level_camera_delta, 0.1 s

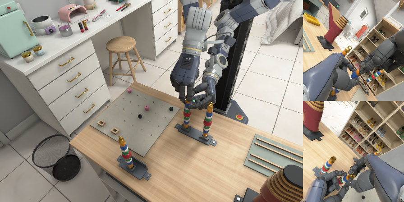R 80 457 466, 0 100 0, -44 0 -90, 9, tips 15 33 124, 24 57 125, 6 58 125, -10 43 56, -22 42 51. L 84 497 468, -89 17 -43, -44 0 90, 5, tips 15 -33 124, 15 -63 125, 7 -44 67, -10 -40 60, -21 -39 54. Base. Camera 652, -7 71 70, 100 9 0

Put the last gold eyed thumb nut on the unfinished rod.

R500501500500528500491t500508498i499496499m500495498r500500500l501499501 L501500499500500500495t501486496i502512496m500500498r500499498l500500499 B500500500
